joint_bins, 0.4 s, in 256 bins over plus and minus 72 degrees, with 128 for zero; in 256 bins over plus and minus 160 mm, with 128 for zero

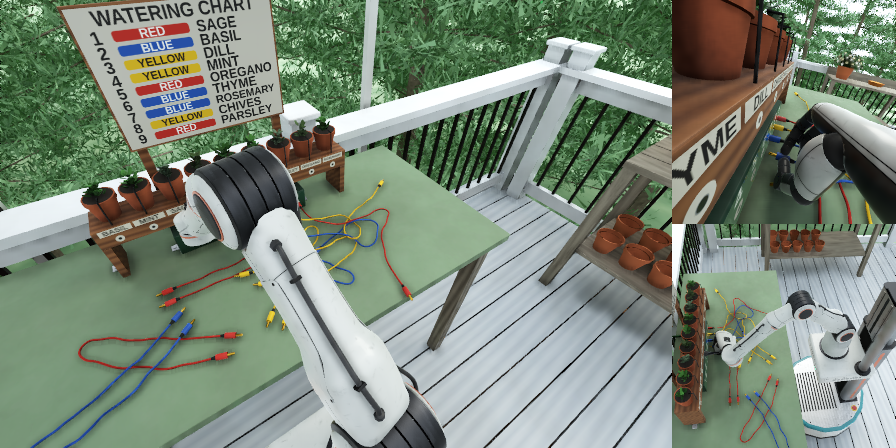R joints -10 40 96 -88 70 139, 733 -91 25, 41 -23 -88, -10 -97 21, 0, tips 22 52 155, 26 79 158, 9 65 88, -15 61 79, -32 60 72. Torso joints 471. Base. Head -33 44. Camera 11 112 721, 61 -39 -69, -54 -84 0

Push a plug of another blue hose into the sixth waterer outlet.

128 128 128 128 128 128 0 127 128 129 127 129 129 128 128 129 128 128 128 128 128 128 128 128 128 128 128 128
